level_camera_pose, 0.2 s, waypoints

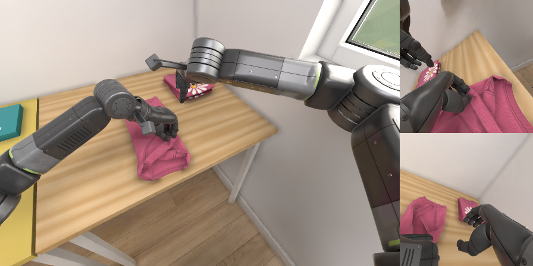R -51 322 478, -19 96 19, -15 -22 96, 46, tips 15 16 124, 21 77 125, 4 78 125, -13 78 122, -28 80 109. L -93 432 378, 0 100 1, -75 0 -66, 0, tips 17 -46 121, 22 -59 126, 5 -54 124, -12 -51 121, -27 -53 109. Base. Camera 480, 2 73 68, 100 -3 0
R487580369481596519485478596046t500500500i500500500m500500500r500500500l500500500 L477608344500600501425500434000t500500500i500500500m500500500r500500500l500500500 B500500500

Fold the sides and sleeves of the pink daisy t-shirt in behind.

Ri500499500 L477609345499600500424500434000t501484492i498516494m500504498
